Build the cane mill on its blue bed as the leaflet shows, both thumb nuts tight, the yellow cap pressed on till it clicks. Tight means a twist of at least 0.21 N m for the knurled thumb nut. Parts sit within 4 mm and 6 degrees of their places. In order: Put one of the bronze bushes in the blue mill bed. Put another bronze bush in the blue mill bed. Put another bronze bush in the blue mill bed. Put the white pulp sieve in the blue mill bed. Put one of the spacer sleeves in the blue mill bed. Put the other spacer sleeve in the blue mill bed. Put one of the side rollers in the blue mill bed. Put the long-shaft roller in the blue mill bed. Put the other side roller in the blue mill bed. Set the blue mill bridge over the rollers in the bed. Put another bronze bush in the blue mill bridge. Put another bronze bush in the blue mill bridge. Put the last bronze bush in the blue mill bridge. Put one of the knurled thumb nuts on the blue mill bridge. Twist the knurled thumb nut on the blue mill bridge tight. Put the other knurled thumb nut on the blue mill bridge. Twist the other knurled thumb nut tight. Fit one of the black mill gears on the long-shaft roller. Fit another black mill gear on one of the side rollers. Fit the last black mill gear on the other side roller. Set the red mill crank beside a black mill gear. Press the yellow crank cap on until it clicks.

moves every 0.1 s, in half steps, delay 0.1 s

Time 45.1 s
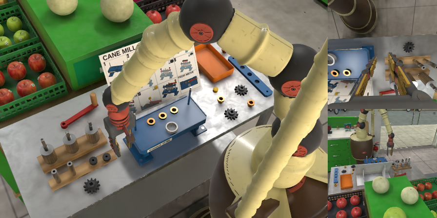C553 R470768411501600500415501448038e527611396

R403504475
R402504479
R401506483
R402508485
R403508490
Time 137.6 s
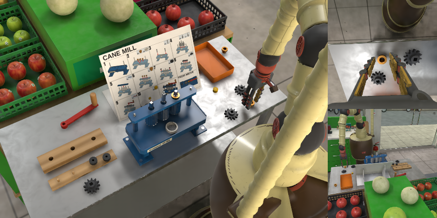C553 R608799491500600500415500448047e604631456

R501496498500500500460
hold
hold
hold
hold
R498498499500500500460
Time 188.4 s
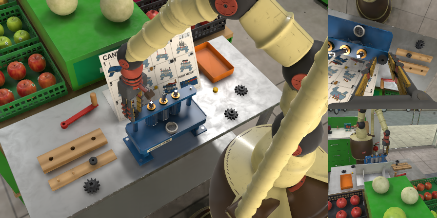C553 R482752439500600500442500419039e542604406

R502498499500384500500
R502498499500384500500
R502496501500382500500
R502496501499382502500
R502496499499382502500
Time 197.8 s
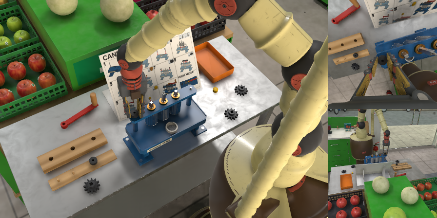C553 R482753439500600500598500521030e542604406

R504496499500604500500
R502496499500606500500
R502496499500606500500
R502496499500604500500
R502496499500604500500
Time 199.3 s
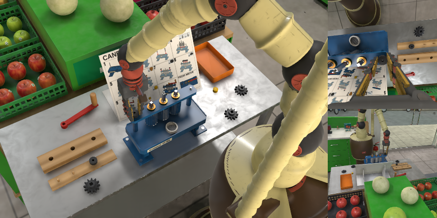C553 R482753439500600500408500461029e542604406

R501496502502606501500
R501496502502606501500
R501496502500604500500
R501496502500600500500
R501496502501580498500
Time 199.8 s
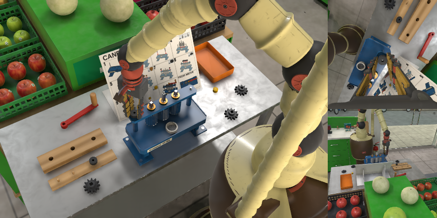C553 R482753439500600499417500555029e542604406

R501496502501556498500
R501496502502544501500
R503496503502542501500
R503496503502542501500
R503496503502540501500
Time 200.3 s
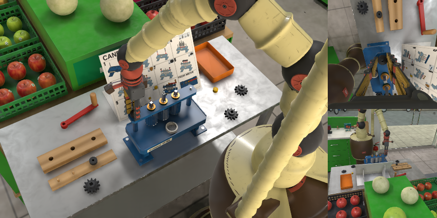C553 R482753439500600500459501591029e542604406

R501496502500526500500
hold
hold
R502496499500500500500
hold
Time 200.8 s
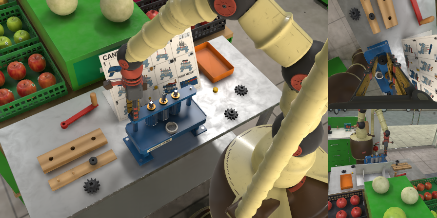C553 R482753439500600499476501597029e541604406

hold
hold
R502496501500500500515
hold
hold
hold
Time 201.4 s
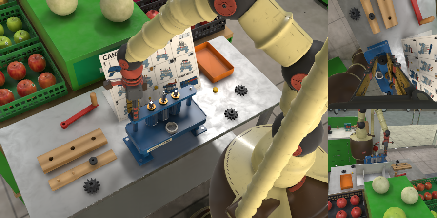C553 R482753439500600499476501597029e541604406

R504498499
hold
hold
hold
R502470501502500501500
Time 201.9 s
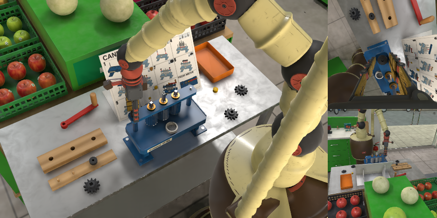C553 R482753439500600499477501597044e541604406

R498444499502498501500
R488440492502488501500
R475458484500472500500
R459480475498452499500
R447500469498436499500
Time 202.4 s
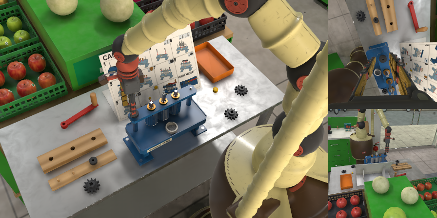C553 R479743438500600501467499594044e545600402

R441514466500428500500
R441522466499428502500
R444538464499430502500
R444554464499434502503
R445570467499436502500
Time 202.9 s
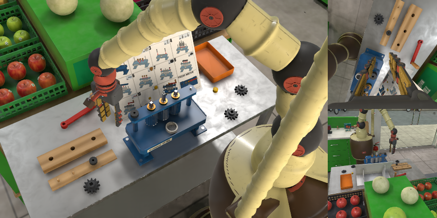C553 R461750428501600500414501550044e533606400

R447582469499438502500
R450588471499440502500
R451588469499442502500
R458584473499446504500
R465580477499452504500
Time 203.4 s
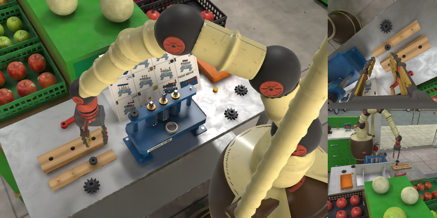C553 R447770420501600500400501501047e515624400

R479566485501470504500
R490552493501488502500
R497542497
R501538498499500502500
R502522501
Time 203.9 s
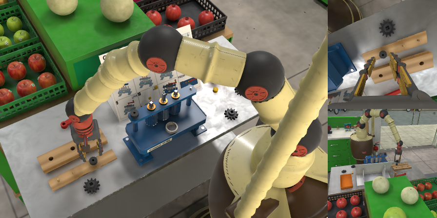C553 R441789417501600500403501476047e506638399

R502506501
hold
hold
hold
hold
R503514497
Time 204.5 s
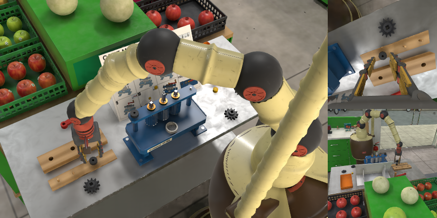C553 R441792417500600500403500476047e505640399

R504528495
R506534495
R501526498
R502514499
R502502501
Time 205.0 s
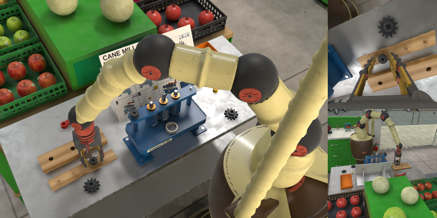C553 R441799416501600500403501476047e503646400

hold
R504496499500500500460
R502496499500500500460
R502496499499500502460
hold
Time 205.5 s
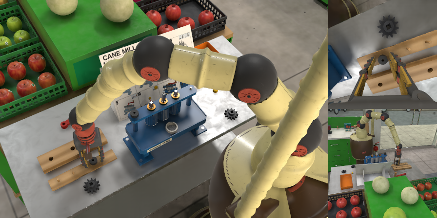C553 R441799416500600500403500476047e502646400

hold
R502494501500500500460
R502496501500500500464
hold
R502496499
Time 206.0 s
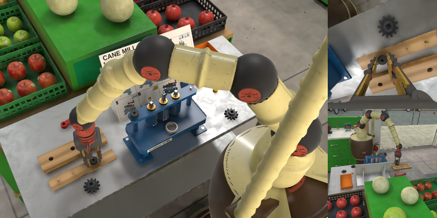C553 R441799416500600500403500477029e503646400

hold
hold
hold
R506472500
R513446500500498500500
R530430498500492500500
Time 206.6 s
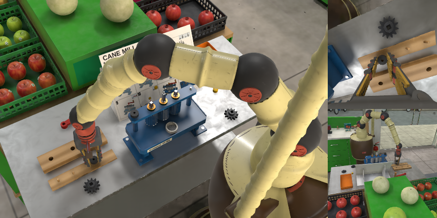C553 R442796416499600500403499476029e503644400

R552432495501488498500
R569434493501482498500
R583436494501480498500
R589438495501478498500
R591438496499478498500
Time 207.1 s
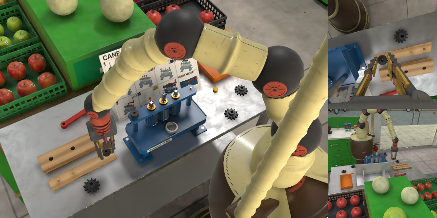C553 R456781415499600500407499464029e516626398

R592442500499476498500
R592444507501474498500
R594448513501472498500
R594448522499472498500
R592450527499472498500
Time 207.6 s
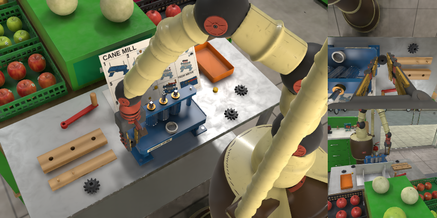C553 R480766416499600501417499444029e535608397

R590452535501472498500
R587454543501470498500
R586454549501470496500
R581454556501470496500
R576452560501470498500
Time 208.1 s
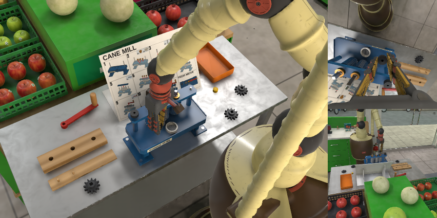C553 R506752427499600500438499422029e555597398

R570452567502472499500
R566456572502472499500
R562462579501472496500
R557470588501472496500
R554482593502472499500
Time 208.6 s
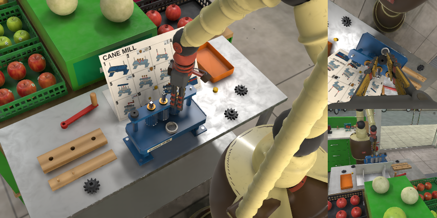C553 R522742444499600499458499409029e569591400

R549492594502472499500
R544498590502474499500
R537506578502478499500
R526516552502486499500
R515524527502492499500
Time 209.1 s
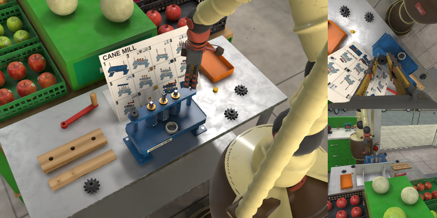C553 R534741469499600499483499402029e572593411

R507528512
R503528505
R502518501
hold
hold
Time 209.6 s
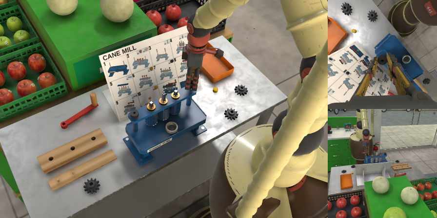C553 R535748472500600500485500401029e570597417

hold
hold
hold
R502498501
R502500499
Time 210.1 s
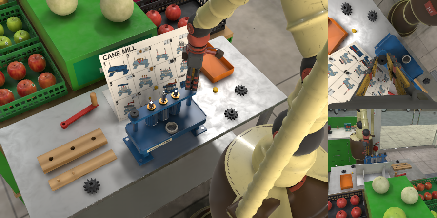C553 R535748472500600500485500401029e570597417

R504502499
R504504499
R502504499
R502506499
R502506501
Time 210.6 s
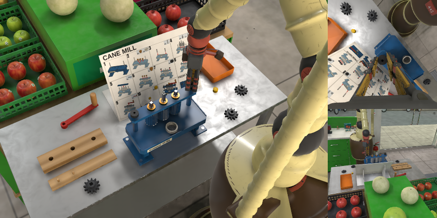C553 R536750472500600500485500401029e569597418

R502508499
R504510499
hold
R502496499
R504496499
hold
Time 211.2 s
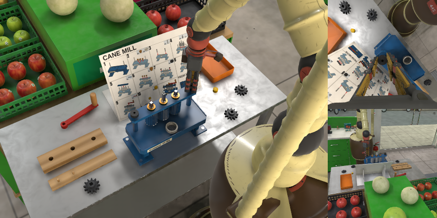C553 R535751472500600500485500401029e568598419

hold
hold
hold
R504496501500546500506
R504498501500592500500
R504498501500610500500
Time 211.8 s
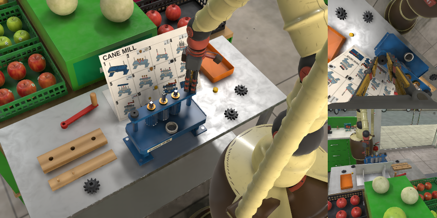C553 R535751472500600500463500407029e568598419

R504498501500610500500
R504498501500610500500
R504498501500606500500
R504498501500582500500
R504498501500554500500
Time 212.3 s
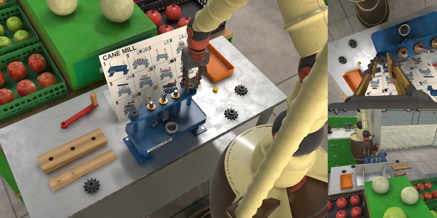C553 R535752472500600500402500480029e568598419

R504498501500540500500
R504498501500538500500
R506498502500538500500
R506498502500542500500
R506498502501568498500
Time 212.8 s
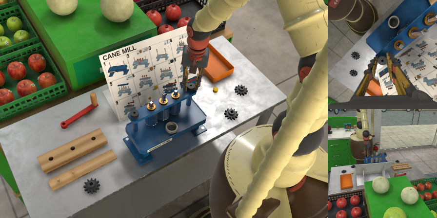C553 R535752472499600500402500517029e568598419

R504498501502596499500
R506498502502608499500
R506498502500610500500
R506498502500612500500
R506498502500612500500
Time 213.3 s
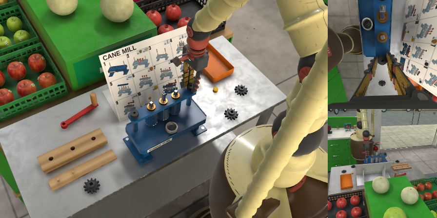C553 R535752472499600500453500588029e568598419

R504498501501610498500
R504498501501610498500
R504498501501612498500
R504498501500606500510
R504498501500570500500
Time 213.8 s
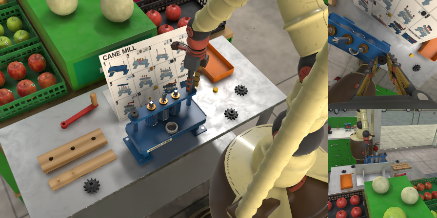C553 R535752472500600500551500586029e568598419

R504498501501530498500
hold
R502498499502502501500
R502496499
hold
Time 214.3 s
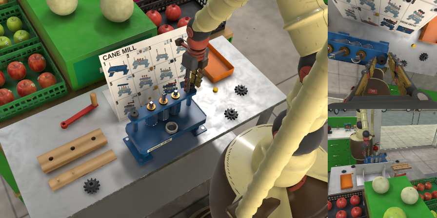C553 R535752472500600500569500572039e568598419

hold
hold
R502498499500452500500
R502498499500402500500
R502498499500384500500
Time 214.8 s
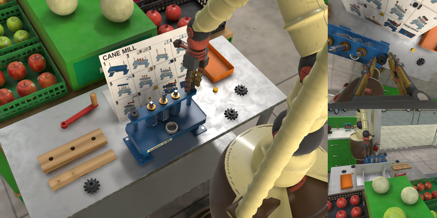C553 R535752472500600500549500587039e568598419

R502496499500384500500
R502496499500382500500
R502496499500382500500
R502498499500382500500
R502498501500382500500
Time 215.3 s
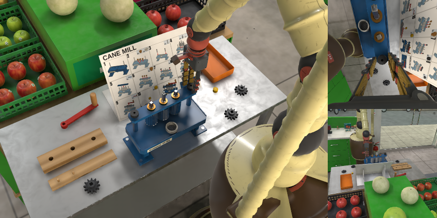C553 R535752472500600500445500583039e568598419

R502498501498384499500
R502496499498384499500
R502496499499382502500
R502496499499382502500
R504498499500384500500
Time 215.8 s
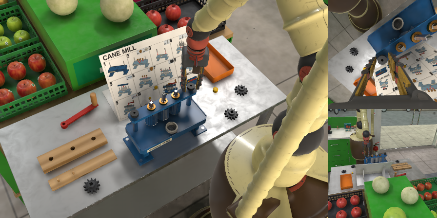C553 R535752472500600500401500488039e568598419

R502498501500384500500
R502498501500382500500
R502498501500382500500
R502498499499382502500
R502496499499382502500
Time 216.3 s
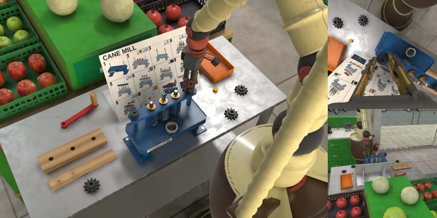C553 R535752472501600500465500406039e568599420

R502496499502384501500
R502496499502384501500
R502498499500382500500
R502498499500382500500
R502498499500384500500
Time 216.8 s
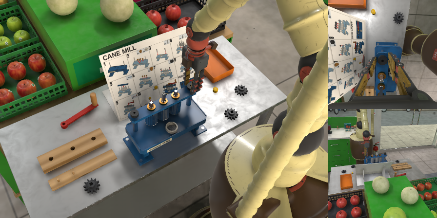C553 R535752472500600500568500427039e568598419

R502496499500384500500
R502496499500382500500
R504496499499390502487
R504498499499428502500
R502498501500468500500
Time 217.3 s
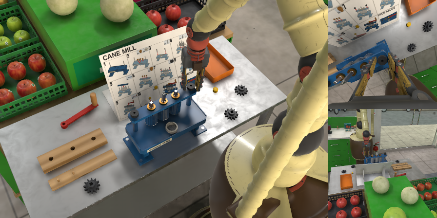C553 R535752472500600500598500521039e568598419

hold
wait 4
R504496499500500500496
hold
hold
R504496499500546500500
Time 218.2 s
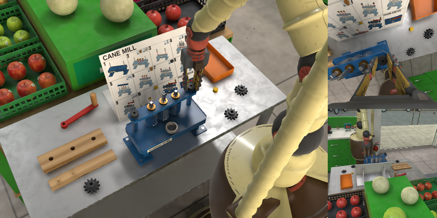C553 R535752472500600500596500529029e568598419

R504496499500592500500
R504496499500608500500
R504496499500608500500
R502496499500608500500
R502496499500608500500
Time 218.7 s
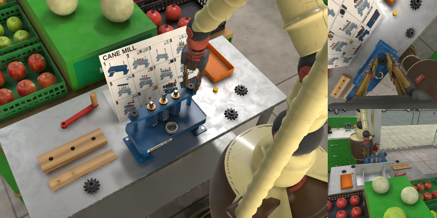C553 R535752472500600500590500457029e568598419

R502496499500610500500
R502496499500610500500
R502496499500608500500
R500496500500608500500
R500496500500610500500
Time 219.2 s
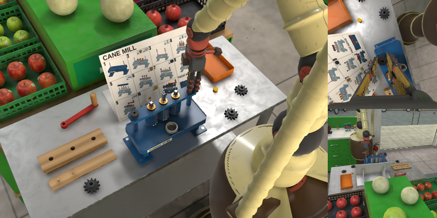C553 R535752472500600500510500401029e568599419

R500496500500610500500
R500496500499608502500
R500496500501608502500
R499496502502608501500
R501496502500608500500
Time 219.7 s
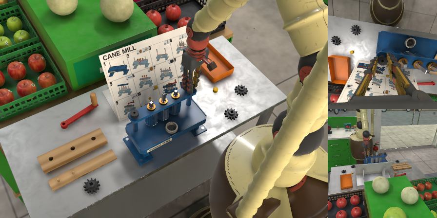C553 R535752472500600499420500439029e568599420

R501496502502610501500
R501496502502610501500
R501496502502608501500
R501496502502608501500
R503496503502610501500
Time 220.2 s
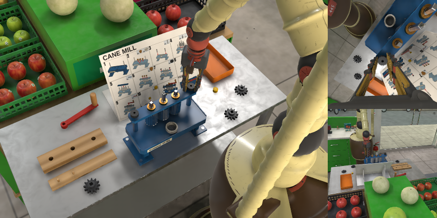C553 R535752472500600499407500536029e568599420

R503496503500610500500
R503496503501608498500
R503496503501608498500
R503496503502608499500
R506496502502608501500
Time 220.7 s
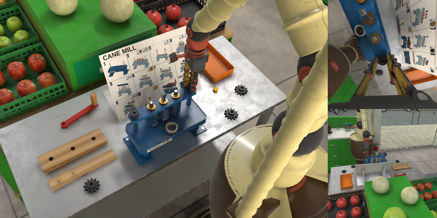C553 R535752472500600499482501598029e568599420

R506496502502610501500
R506496502501602498510
R506496502501566498500
R506496502501530498500
hold
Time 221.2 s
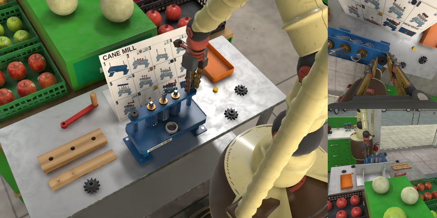C553 R535752472500600500563500578029e568599420

R504496499
hold
hold
hold
hold
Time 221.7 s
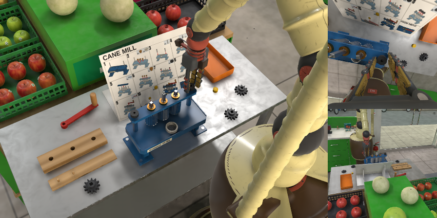C553 R535752472500600500568500573039e568599420

hold
R502496501499452502500
R502496499499402502500
R502498499502384501500
R502498499502384501500
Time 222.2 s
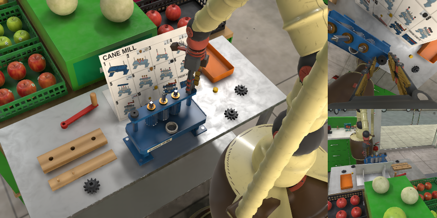C553 R535752472500600500528500596039e568599420

R502496499500382500500
R504496501500382500500
R504498501500384500500
R502498499500384500500
R502498499500382500500
